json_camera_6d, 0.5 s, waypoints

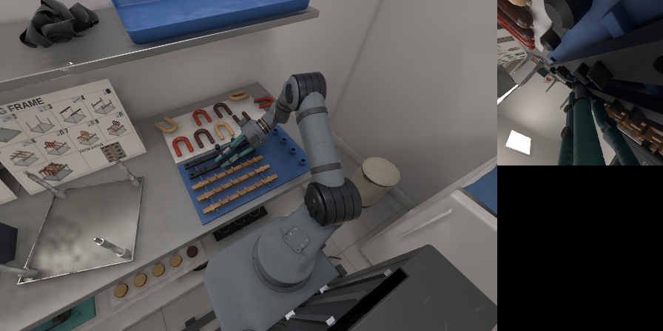R -109 -18 796, -77 62 10, 39 35 85, 26. Base. Camera 668, 0 -59 -81
{"arm": {"position": [-0.109, -0.018, 0.796], "rotation": [-0.494, -0.698, 0.518, 0.394, 0.351, 0.849], "gripper": 0.026}, "base": [0.000, 0.000, 0.000]}

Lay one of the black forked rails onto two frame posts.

{"arm": {"position": [-0.145, -0.050, 0.743], "rotation": [-0.475, -0.707, 0.523, 0.400, 0.357, 0.844], "gripper": 0.015}, "base": [0.000, 0.000, 0.000]}
